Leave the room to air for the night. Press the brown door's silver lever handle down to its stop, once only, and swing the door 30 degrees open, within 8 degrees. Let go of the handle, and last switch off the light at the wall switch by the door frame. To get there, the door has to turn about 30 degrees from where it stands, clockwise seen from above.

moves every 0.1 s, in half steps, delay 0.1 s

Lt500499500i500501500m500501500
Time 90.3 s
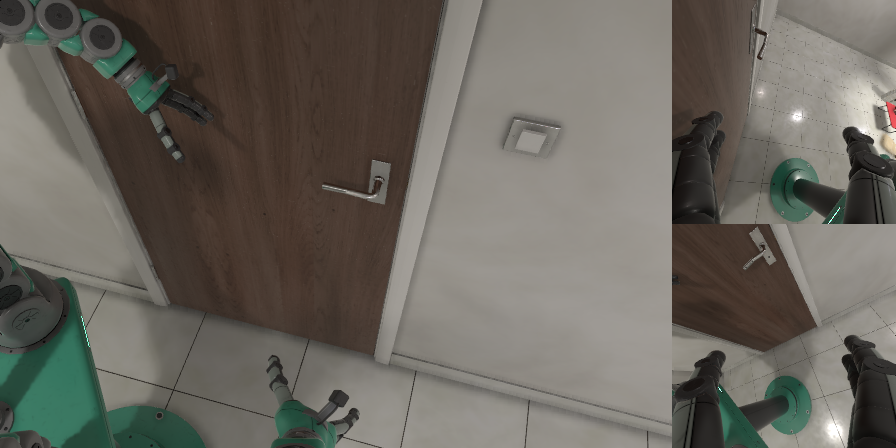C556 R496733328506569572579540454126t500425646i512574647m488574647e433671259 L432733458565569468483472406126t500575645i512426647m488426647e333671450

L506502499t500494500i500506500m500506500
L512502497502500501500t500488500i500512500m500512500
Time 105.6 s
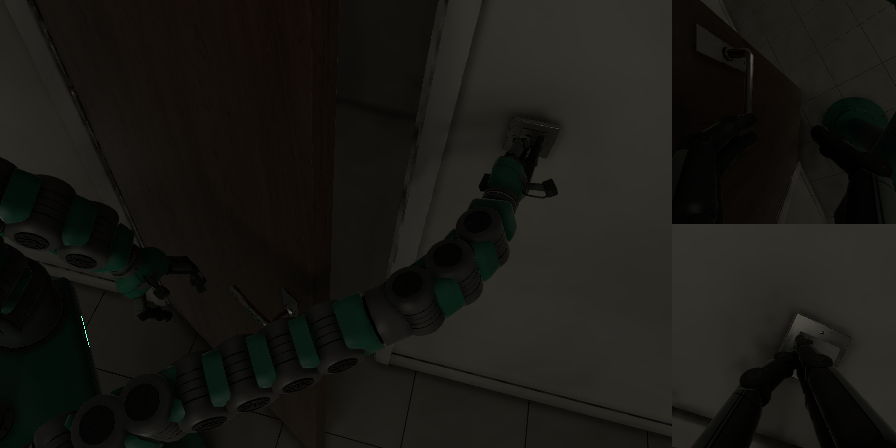C556 R590704435545497589542589482000t500517641i512521658m488520657e503724348 L436750375540592503433531432058t500539645i512463646m488463647e350660375

R484500471t500520481m500494499
R473502458t500517484m500495499e455460480
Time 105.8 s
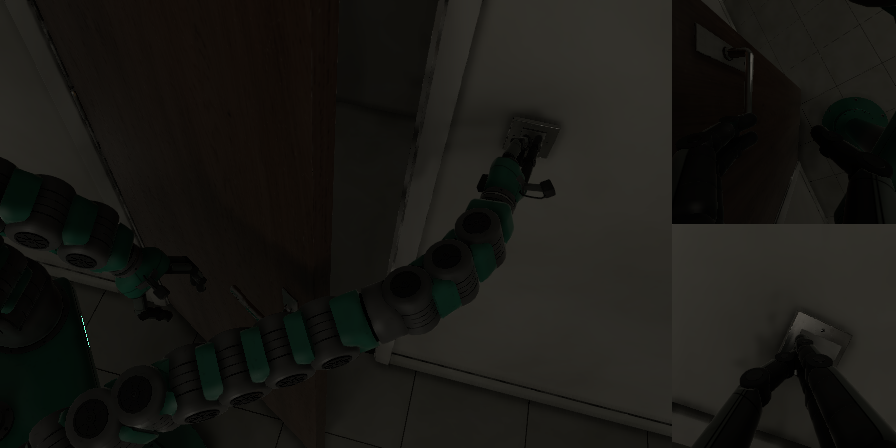C556 R589704433545496589542589483000t500517641i512521658m488520657e499721347 L436750375540592503433531432058t500539645i512463646m488463647e350660375

R463500451t500516485
R459506448
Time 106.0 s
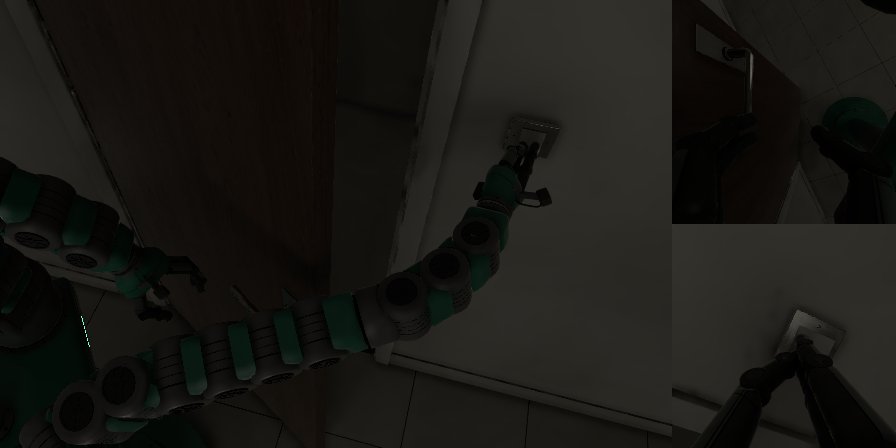C556 R585704428545495589543589483000t500517641i512521658m488520657e494716344 L436750375540592503433531432058t500539645i512463646m488463647e350660375

R454504447t500518484e451452442
R453506449e455458436
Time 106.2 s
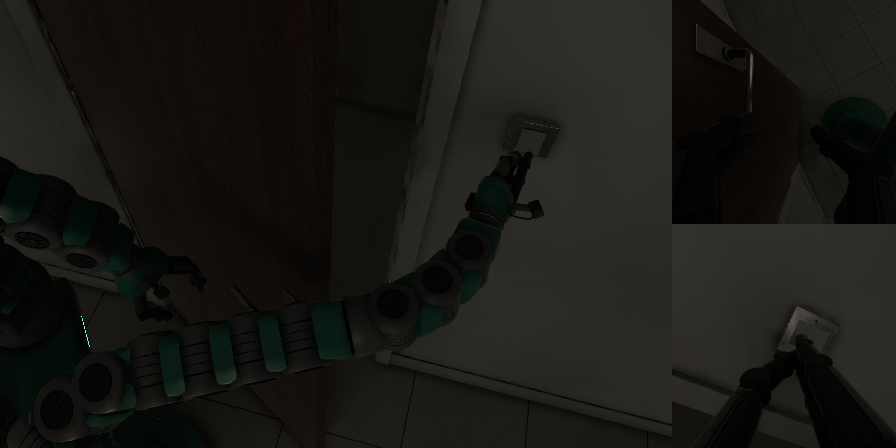C556 R581705422545495589542589483000t500517641i512520657m488520657e488712338 L436750375540592503433531432058t500539645i512463646m488463647e350660375

R452506450
R452504450
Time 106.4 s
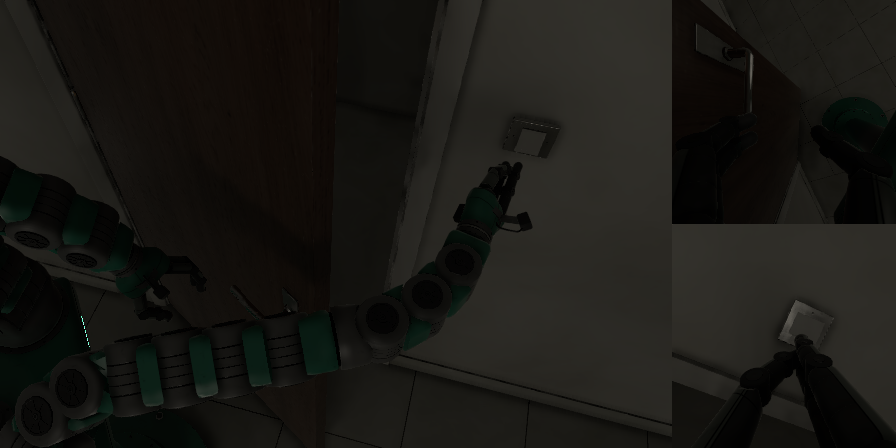C556 R576706417545495589542589483000t500517641i512520657m488520657e484708330 L436750375540592503433531432058t500539645i512463646m488463647e350660375

R453504456
R458502462
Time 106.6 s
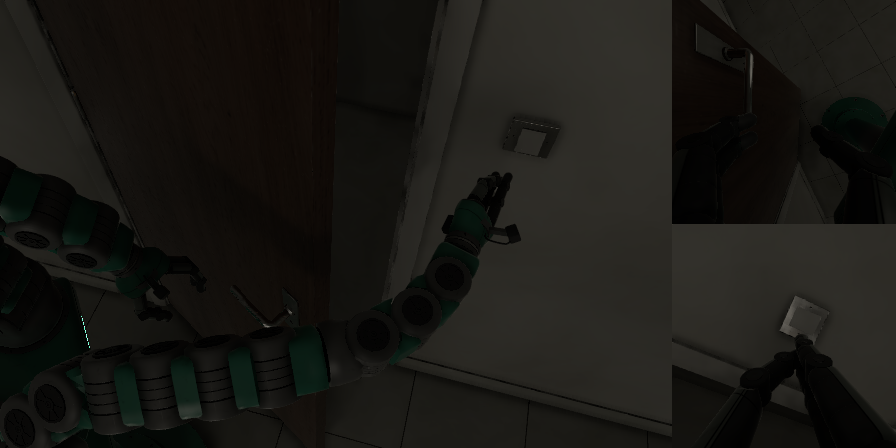C556 R570706412545495589542589483000t500517641i512520657m488520657e481705322 L436750375539592503433531432058t500539645i512463646m488463647e350660375

R471502469
R477502481
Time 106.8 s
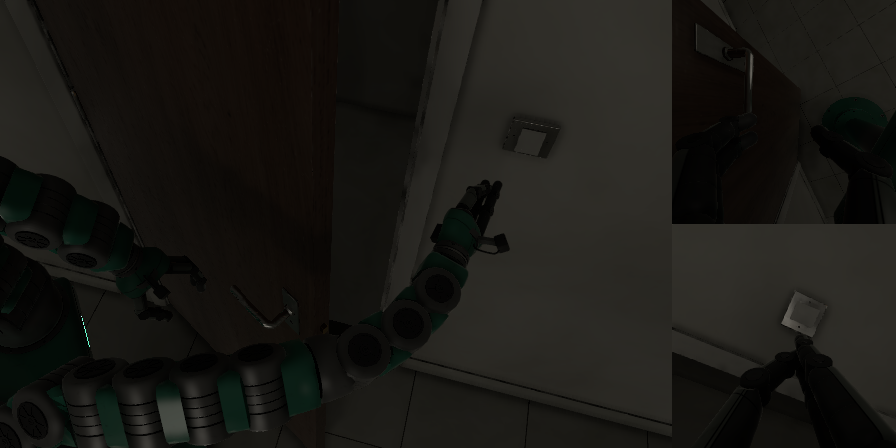C556 R566707408546495589542589483000t500517641i512520657m488520657e479704316 L436750375540592503433531432058t500539645i512463646m488463647e350660375

R488496486
hold
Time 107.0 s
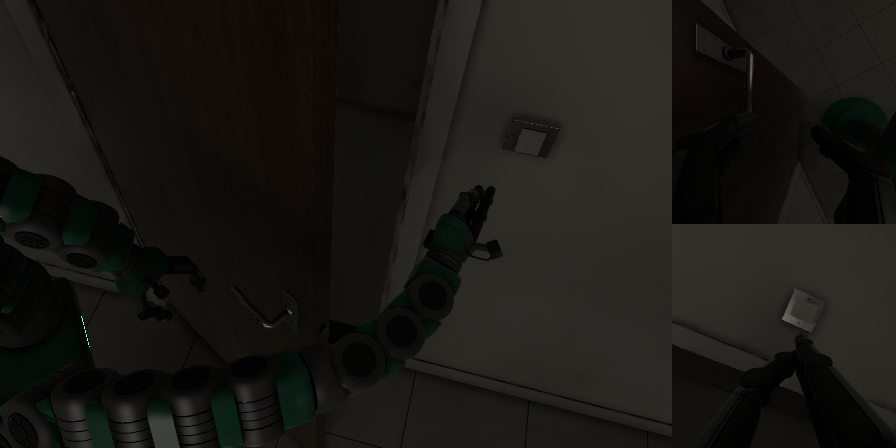C556 R564707407545496589542589483000t500517641i512520657m488520657e478703313 L436750375540592503433531432058t500539645i512463646m488463647e350660375

Rt500517485
hold
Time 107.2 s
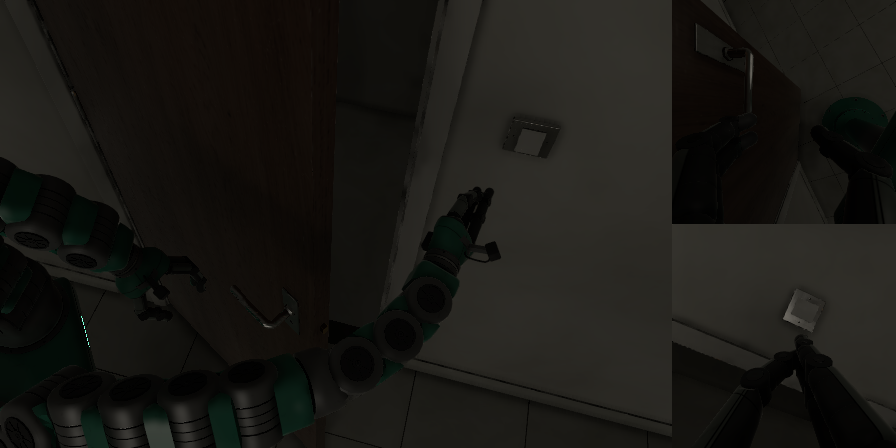C556 R564707406545496589542589483000t500517641i512520657m488520657e478703313 L436750375540592503433531432058t500539645i512463646m488463647e350660375

hold
hold
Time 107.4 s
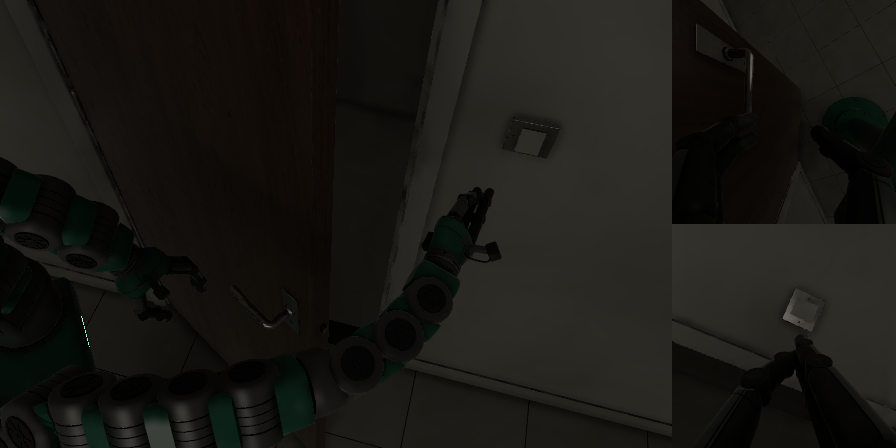C556 R564707406545496589542589483000t500517641i512520657m488520657e478703313 L436750375540592503433531432058t500539645i512463646m488463647e350660375

Rt500520482
Rt500517485
hold
Rt500518483
Rt500518484
hold
Rt500516485
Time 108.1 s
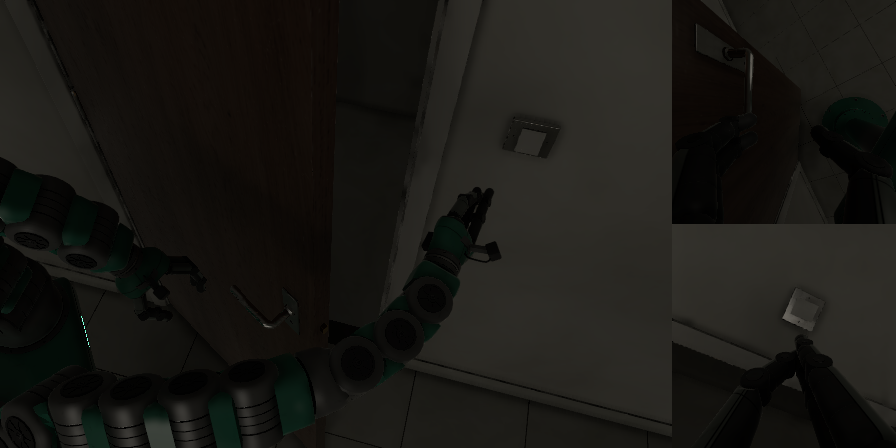C556 R564707406545496589542589483000t500517641i512521657m488520657e478702313 L436750375540592503433531432058t500539645i512463646m488463647e350660375

Rt500516486
hold
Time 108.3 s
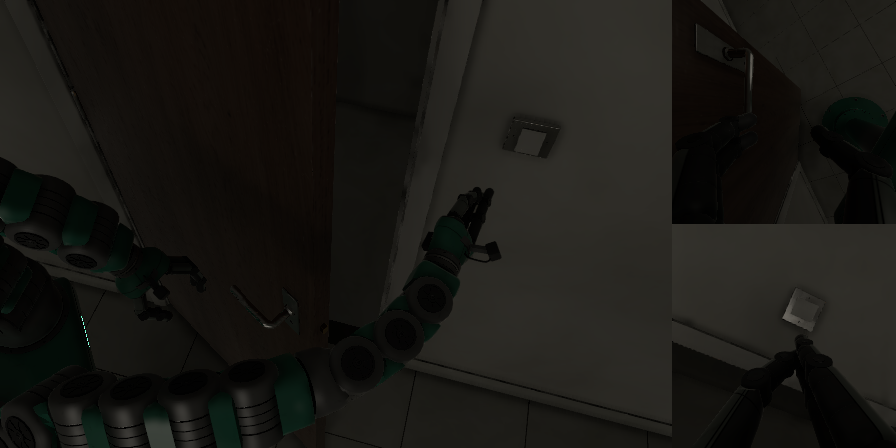C556 R564707406545496589542589483000t500517641i512521657m488520657e478702313 L436750375540592503433531432058t500539645i512463646m488463647e350660375

hold
hold
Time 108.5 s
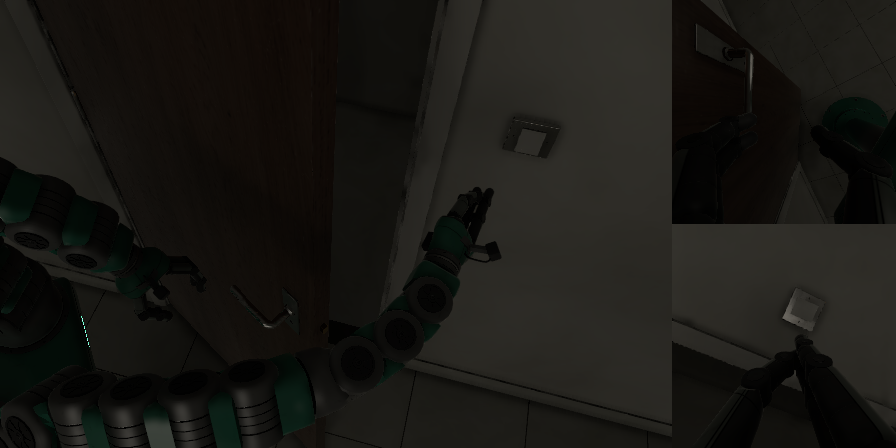C556 R564707406545496589542589483000t500517641i512521657m488520657e478702313 L436750375540592503433531432058t500539645i512463646m488463647e350660375

hold
hold
Rt500518484
Rt500516485
Rt500517485
Rt500518484
Rt500520482
Rt500516485
Rt500516485
Rt500516486
Rt500517486
Rt500516486
Rt500516486
hold
hold
hold
Rt500520483
Rt500517485
Rt500520482
Rt500516486
Rt500517485
hold
Rt500515487
Rt500516486
Rt500519483
Rt500516486
Rt500517485
Rt500515487
Rt500516486
Rt500517485
Rt500519483
Rt500516486
Rt500517485
Rt500517486
Rt500516486
Rt500517486
hold
Rt500518485
Rt500517485
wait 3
Rt500519483
Rt500515487
Rt500517486
hold
Rt500515488
hold
Rt500515487
hold
Rt500516486
hold
Rt500519483
Rt500515487
Rt500516486
hold
Rt500519484
Rt500515488
Rt500517486
Rt500514489
hold
Rt500515488
Rt500517486
Rt500515488
Rt500515487
Rt500516486
Rt500518483
Rt500517485
Rt500515487
Rt500515488
Rt500514489
hold
hold
Rt500518484
Rt500515488
Rt500516486
hold
Rt500518484
Rt500514488
Rt500516487
hold
Rt500514489
Rt500515489
Rt500516488
Rt500518485
Rt500514488
Rt500515487
Rt500515488
Rt500513490m500494498
Rt500514489m500494498
Rt500515488m500494498
Rt500518486
Rt500514489
Rt500515487m500494499
Ri500493499
Rt500513488
Rt500514488
Rt500515487
Rt500514489
Rt500514488
Rt500516486
hold
Rt500514488
hold
Rt500516487
hold
Rt500514488
Rt500515487
Rt500516486
Rt500518484
Rt500514488
Rt500516487
hold
Rt500514489
Rt500515488
Rt500516488
Rt500518485
Rt500514488
Rt500516486
Rt500516487
Rt500514489
Rt500515489
Rt500515488
Rt500518485
Rt500514488
Rt500515487
hold
Rt500514489
Rt500515488
hold
Rt500518485
Rt500514488
Rt500516487
hold
Rt500513490
Rt500514489m500495498
Rt500515488
Rt500518485
done
